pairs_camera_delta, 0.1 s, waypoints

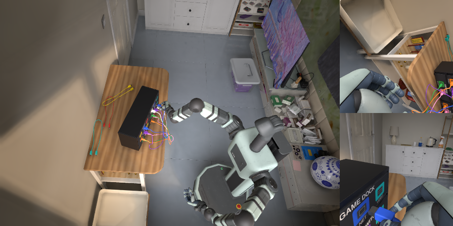R -73 -56 1795, -69 9 71, 35 -82 45, 5, tips 14 27 104, 13 52 105, 6 37 54, -8 36 48. L 113 493 1447, -32 -84 44, 54 -54 -65, 24, tips 12 -21 104, 18 -58 106, 3 -57 105, -10 -58 102. Base. Camera 1658, 5 -55 -83

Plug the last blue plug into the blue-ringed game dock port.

R: position x=-8 y=-1 z=+2 rotation rx=-0.8 ry=+3.1 rz=-2.4 grip=-5 thumb thumb_x=+0 thumb_y=+6 thumb_z=-1 index index_x=+1 index_y=-6 index_z=-2 middle middle_x=+0 middle_y=+0 middle_z=+0 ring ring_x=+0 ring_y=-1 ring_z=+0 | L: position x=+1 y=+0 z=+0 grip=-1 thumb thumb_x=+0 thumb_y=+0 thumb_z=+0 index index_x=+0 index_y=+1 index_z=-1 middle middle_x=+0 middle_y=+0 middle_z=+0 ring ring_x=+0 ring_y=+0 ring_z=+0 | base forward=+0 left=+0 turn_left=+0.0
